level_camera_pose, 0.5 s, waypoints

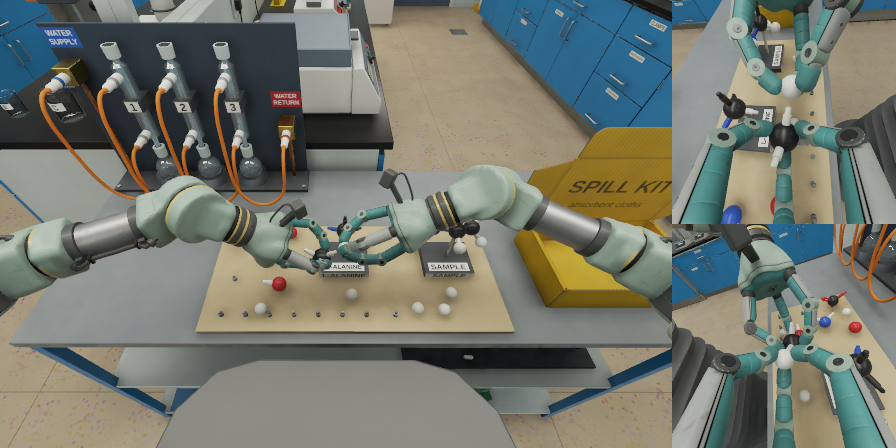R 22 437 334, -87 49 -6, 32 64 70, 17, tips 0 -16 146, 15 8 146, -15 8 146. L -30 475 342, 74 66 13, 41 -29 -87, 28, tips 0 22 145, 18 -11 146, -19 -11 145. Base. Head 0 48. Camera 1384, 0 75 66, 100 0 0
R506609334413549494532564570017t500500500i500500500m500500500 L493619336574566513541471413028t500500500i500500500m500500500 B500500500 E500500

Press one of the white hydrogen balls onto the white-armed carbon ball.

R503612334414550493532565569002t500513493i483491490m517492491 L493619336574566514541472413014t501489495i484507493m515509492
